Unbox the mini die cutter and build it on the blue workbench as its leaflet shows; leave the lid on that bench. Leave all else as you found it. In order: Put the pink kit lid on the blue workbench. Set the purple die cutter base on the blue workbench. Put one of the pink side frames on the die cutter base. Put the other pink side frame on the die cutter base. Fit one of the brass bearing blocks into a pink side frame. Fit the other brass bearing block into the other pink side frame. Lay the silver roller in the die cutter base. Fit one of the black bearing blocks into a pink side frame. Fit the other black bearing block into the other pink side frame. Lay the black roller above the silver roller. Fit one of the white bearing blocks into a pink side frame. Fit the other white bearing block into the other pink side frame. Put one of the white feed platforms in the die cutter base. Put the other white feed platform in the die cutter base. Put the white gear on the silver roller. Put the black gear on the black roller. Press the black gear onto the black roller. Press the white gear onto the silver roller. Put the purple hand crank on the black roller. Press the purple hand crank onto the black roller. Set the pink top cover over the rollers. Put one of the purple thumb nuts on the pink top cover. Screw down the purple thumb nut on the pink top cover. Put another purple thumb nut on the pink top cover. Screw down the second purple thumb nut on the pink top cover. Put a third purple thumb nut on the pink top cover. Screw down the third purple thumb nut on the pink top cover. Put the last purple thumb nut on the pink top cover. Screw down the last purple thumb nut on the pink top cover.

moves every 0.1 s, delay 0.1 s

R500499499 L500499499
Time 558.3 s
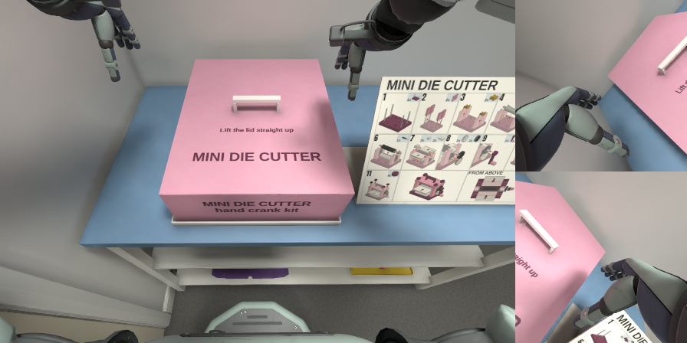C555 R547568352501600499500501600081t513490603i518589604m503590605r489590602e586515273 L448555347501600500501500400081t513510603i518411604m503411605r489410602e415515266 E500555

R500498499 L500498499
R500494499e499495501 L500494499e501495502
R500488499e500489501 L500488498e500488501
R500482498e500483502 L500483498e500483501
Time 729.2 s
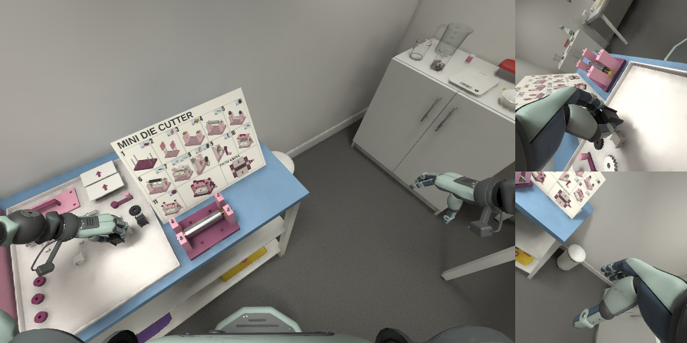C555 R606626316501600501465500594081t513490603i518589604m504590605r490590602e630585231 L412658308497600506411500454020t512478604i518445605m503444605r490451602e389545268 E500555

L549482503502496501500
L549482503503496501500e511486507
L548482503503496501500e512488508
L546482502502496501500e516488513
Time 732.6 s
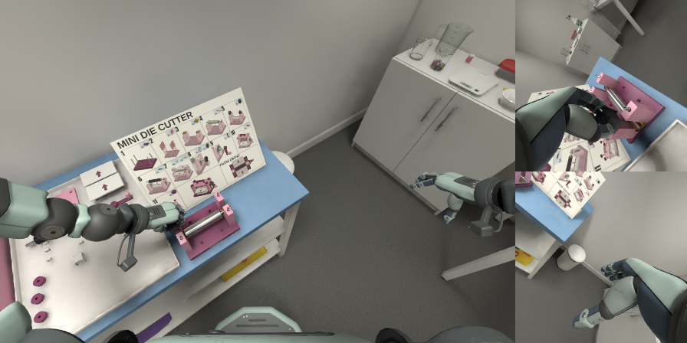C555 R606626316501600501465500594081t513490603i518589604m504590605r490590602e630585231 L448650311492599511418500443021t512478604i518445605m503444605r490451602e399540279 E500555

L499505500500499499500t502487497
L499505500
L499505500500499500500
L500505499t501490498i500507498
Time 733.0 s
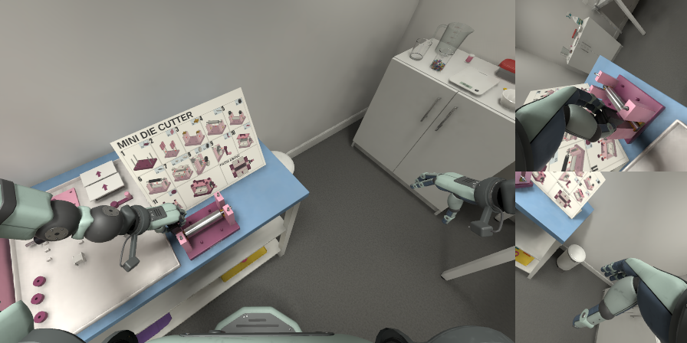C555 R606626316501600501465500594081t513490603i518589604m504590605r490590602e630585231 L448652312493599511419501442021t512478604i518445606m503444606r490451602e399543280 E500555

L501504498500500499500t501491498m500503499
L501503497499500498500t501492498i500506498
L499502499496500497500t501493498i500505499m500502499
L498502501494500496500
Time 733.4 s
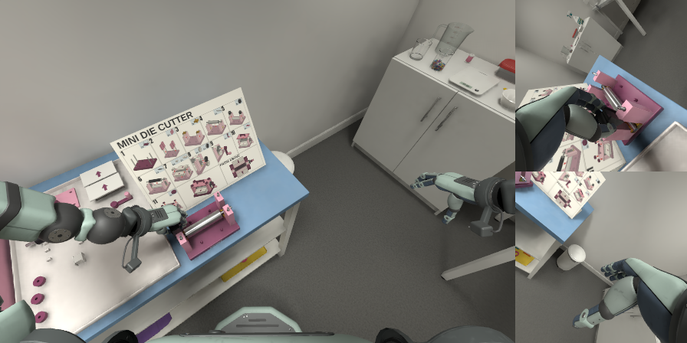C555 R606626316501600501465500594081t513490603i518589604m504590605r490590602e630585231 L449654311496600508419501442021t512478604i518445605m503444605r490451602e399544281 E500555

L497503502493500495500t501491498i499506499
L497503501494500496500t501487497i499508498m501504499
L498503500496500498500t501486497i499509498
L499503500t501487497
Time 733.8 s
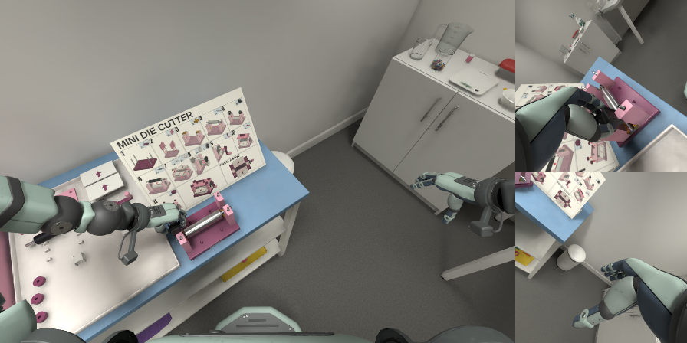C555 R606626316501600501465500594081t513490603i518589604m504590605r490590602e630585231 L448656312501600500419501442021t512477604i518445606m503444606r490451602e399545282 E500555

L499502499t501490498i500508498m500503499
Lt501493498i500506498
Lt501495499i500505498m500502499
Lt500496499
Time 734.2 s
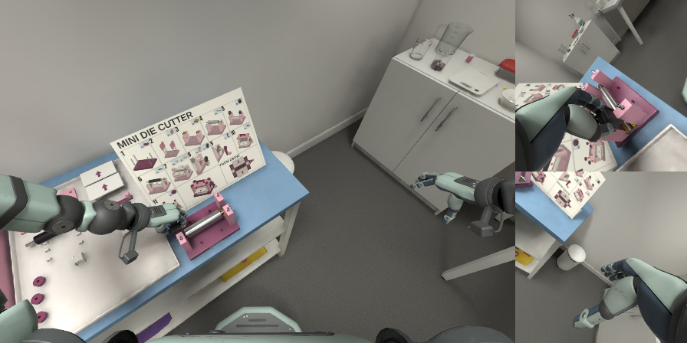C555 R606626316501600501465500594081t513490603i518589604m504590605r490590602e630585231 L448656312501600500419501442021t512478604i518445606m503444605r490451602e399546282 E500555

Lt500495499i500505499
L499501499500504499500t501491498i500506498m500503499
L499503499500508499500t501487497i499509498m500504499
L499507499500509499500t501486497
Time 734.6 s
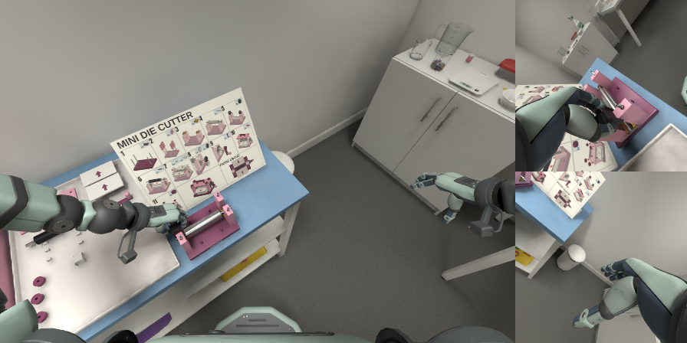C555 R606626316501600501465500594081t513490603i518589604m504590605r490590602e630585231 L448657312502600500416501446021t512478604i518445605m503444605r490451602e399546283 E500555

L499511499501509500500
L499516499501506500500t500489497
L499520499t499492498i500508498m500502499r500501500
L499518499t499494498i500506498
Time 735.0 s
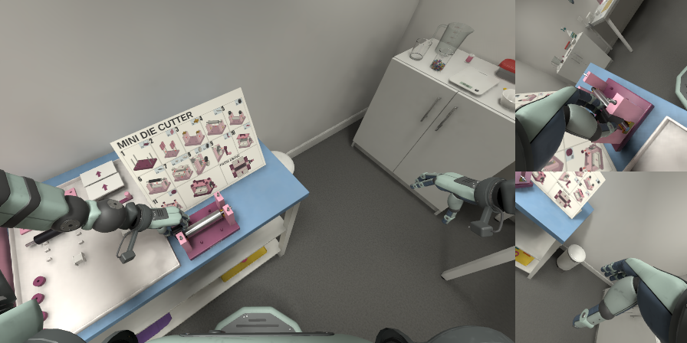C555 R606626316501600501465500594081t513490603i518589604m504590605r490590602e629585231 L448663312502600500411502453021t513478605i517444606m503445605r489450603e400552287 E500555

L499512499t498495499i500505499m500501500
L499506499t498495499
Lt498492498i500507498
Lt498491498r500502499
